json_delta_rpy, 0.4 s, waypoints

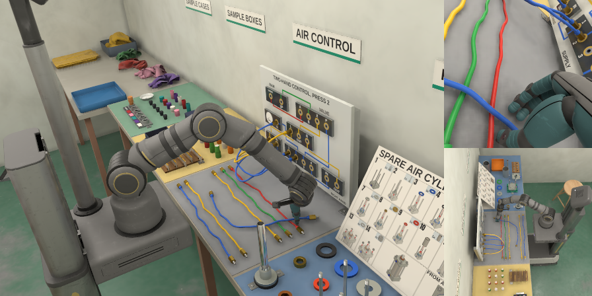R 517 -104 13, 0 0 -100, 47 88 -1, 24, tips 13 21 105, 18 58 106, 3 57 105. Base. Camera -78 -1028 881, 33 81 -48, 89 -44 -12

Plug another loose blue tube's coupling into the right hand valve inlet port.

{"arm": {"position": {"x": -0.1, "y": -0.6, "z": 56.1}, "rotation": {"roll": -0.1, "pitch": 0.0, "yaw": 0.0}, "grip": 0.28, "thumb": {"thumb_x": -0.1, "thumb_y": 0.6, "thumb_z": 0.1}, "index": {"index_x": 0.0, "index_y": -0.6, "index_z": -0.1}, "middle": {"middle_x": 0.0, "middle_y": 0.1, "middle_z": 0.0}}, "base": {"forward": 0.0, "left": -0.1, "turn_left": 0.0}}
